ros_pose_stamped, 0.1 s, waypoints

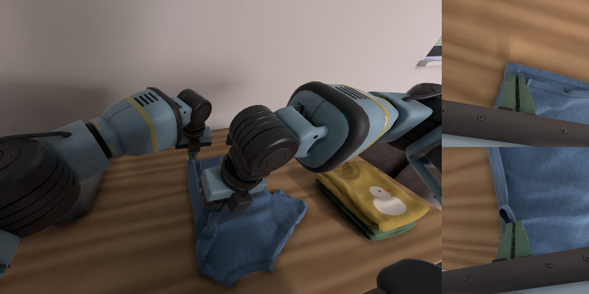R 416 -65 852, 16 26 -95, 9 -97 -25, 2. L 652 -33 810, 22 10 -97, 1 -99 -10, 3. Base. Head -16 38. Camera 243 -24 1165, 76 -21 -62, -27 -96 0
right_pose: {position: {x: 0.4165, y: -0.0653, z: 0.8519}, orientation: {x: -0.988, y: -0.033, z: -0.085, w: 0.127}}
right_gripper: {position: 0.0024}
left_pose: {position: {x: 0.6522, y: -0.0329, z: 0.8100}, orientation: {x: -0.993, y: 0.001, z: -0.109, w: 0.052}}
left_gripper: {position: 0.0026}
base: {forward: 0.0000, left: 0.0000, turn_left: 0.000}
head: {pan: -0.275, tilt: 0.668}

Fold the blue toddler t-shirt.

right_pose: {position: {x: 0.4207, y: -0.0873, z: 0.8419}, orientation: {x: -0.985, y: -0.057, z: -0.080, w: 0.144}}
right_gripper: {position: 0.0017}
left_pose: {position: {x: 0.6525, y: -0.0392, z: 0.8060}, orientation: {x: -0.993, y: 0.001, z: -0.111, w: 0.052}}
left_gripper: {position: 0.0025}
